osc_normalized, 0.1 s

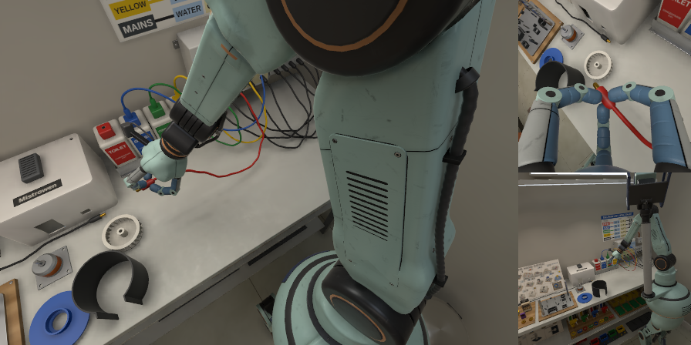R 406 244 190, 23 59 -77, 23 -80 -55, 12, tips 0 -13 131, 14 6 132, -14 6 132. Base. Head -32 58. Camera 28 173 695, 45 -28 -85, -53 -85 0

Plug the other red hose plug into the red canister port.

[0.054, 0.016, 0.073, -0.063, -0.077, 0.100, 1.00, 0.000, 0.000, 0.000, 0.000, 0.000, 0.000, 0.000, 0.000, 0.000, 0.000, 0.000, 0.000, 0.000, 0.000]
